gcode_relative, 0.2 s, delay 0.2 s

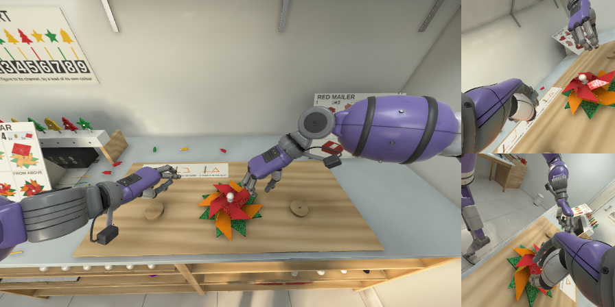R 438 -85 149, 1 0 -100, -16 99 0, 24, tips 15 27 124, 24 67 125, 6 66 125, -10 40 66. L 442 195 129, 30 -15 -94, -84 42 -34, 13, tips 27 -78 96, 23 -106 124, 7 -106 126, -10 -40 66. Base. Head 0 41. Camera 174 0 513, 76 0 -65, 0 -100 0

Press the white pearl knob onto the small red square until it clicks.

T1 G91 G1 X-2.8 Y-8.0 Z1.9 A0.0 B0.0 C0.0 S24.3
T2 G91 G1 X-0.3 Y1.6 Z1.7 A0.0 B0.0 C0.0 S12.4
